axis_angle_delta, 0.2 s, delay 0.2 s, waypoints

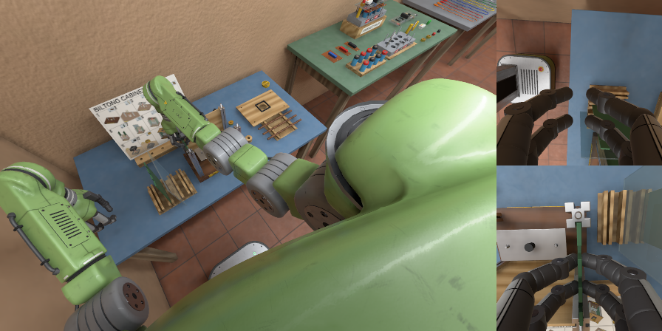R 642 -76 988, -1 1 -100, -1 100 1, 0, tips 18 -6 145, 18 8 145, -18 8 145, -18 -6 145. L 459 253 1055, 0 0 -100, 100 6 0, 15, tips 18 15 147, 18 -16 147, -18 -15 146, -18 15 146. Base. Camera 89 -35 1664, 39 -27 -88, -56 -83 0

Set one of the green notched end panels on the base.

right position: 0.0 0.0 -1.0; rotation: 0.08 -0.92 0.38 0.1; gripper: 0.0; thumb: 0.0 2.7 -1.8; index: 0.0 -4.1 -3.1; middle: 0.0 -4.1 -3.2; ring: 0.0 4.0 -3.1
left position: -0.1 0.0 0.0; rotation: -0.03 -0.08 -1.00 0.7; gripper: 1.5; thumb: 0.0 0.0 0.0; index: 0.0 0.0 0.0; middle: 0.0 0.0 0.0; ring: 0.0 0.0 0.0
base: 0.0 0.0 0.0
